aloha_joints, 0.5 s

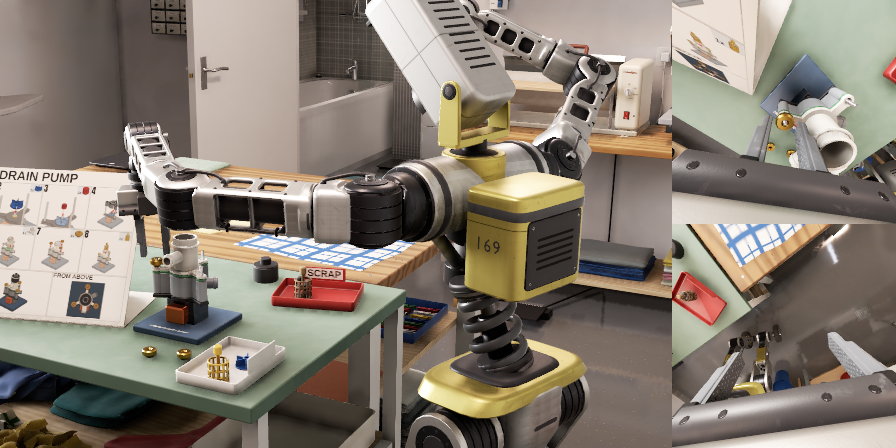R joints 145 62 -112 95 -63 115 -146, 370 -350 360, 0 0 -100, 0 -100 0, 110. L joints 89 36 -79 61 -93 100 -16, 562 279 153, -4 -3 -100, -64 -77 5, 31. Torso joints 443. Base. Camera -962 1222 704, 71 -65 -27, -68 -74 0
[1.557, 0.636, -1.374, 1.062, -1.627, 1.750, -0.271, 0.28, 2.524, 1.088, -1.954, 1.652, -1.096, 2.006, -2.555, 1.00, 0.443, 0.000, 0.000, 0.000]

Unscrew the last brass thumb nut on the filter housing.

[1.557, 0.641, -1.383, 1.078, -1.623, 1.742, -1.398, 0.28, 2.524, 1.088, -1.954, 1.652, -1.096, 2.006, -2.555, 1.00, 0.443, 0.000, 0.000, 0.000]
